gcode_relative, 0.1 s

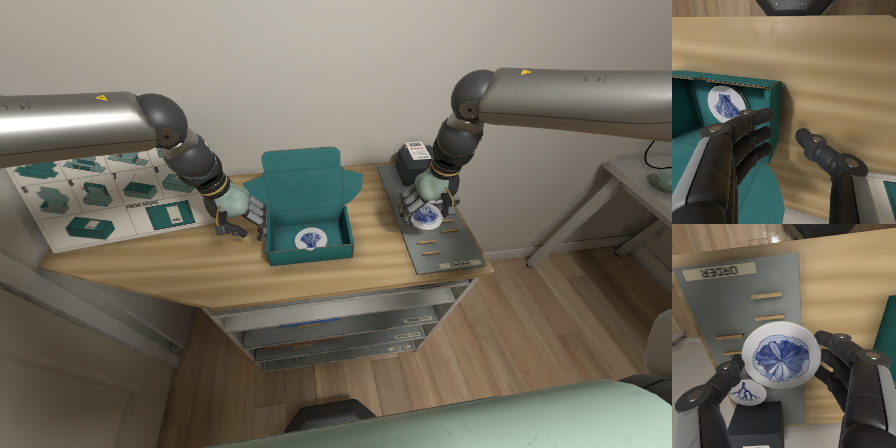R 550 -297 105, 7 0 -100, 3 100 0, 84, tips 0 -54 145, 23 42 147, 0 48 147, -23 42 146. L 560 136 103, 3 -22 -98, 2 98 -22, 26, tips 0 23 145, 23 -21 147, 0 -21 147, -23 -21 147. Base. Head -8 50. Camera 131 -11 609, 63 -9 -77, -14 -99 0

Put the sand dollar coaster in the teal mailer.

T1 G91 G1 X-4.4 Y24.2 Z2.3 A0.0 B-0.2 C0.0 S69.4
T2 G91 G1 X0.4 Y0.1 Z-0.3 A0.0 B0.0 C0.0 S26.4
